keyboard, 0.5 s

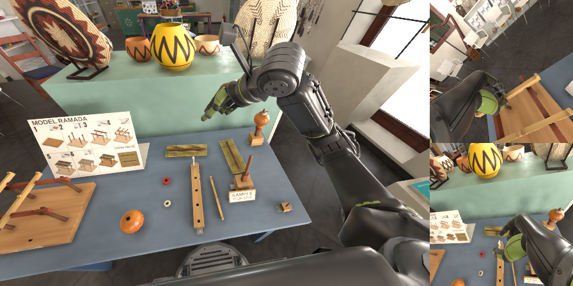R -23 249 343, -68 73 -6, 11 19 98, 19, tips 15 23 124, 15 71 125, 6 43 74, -10 40 66, -22 39 60. L -771 489 187, -5 100 0, 99 5 16, 4, tips 15 -37 124, 24 -56 125, 6 -56 125, -10 -43 56, -22 -41 51. Base. Head -8 48. Camera 1420, 0 74 67, 100 0 0

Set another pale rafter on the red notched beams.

L> d2 w1 x4 thumb 1 1 1 index 0 1 0 little 0 0 1
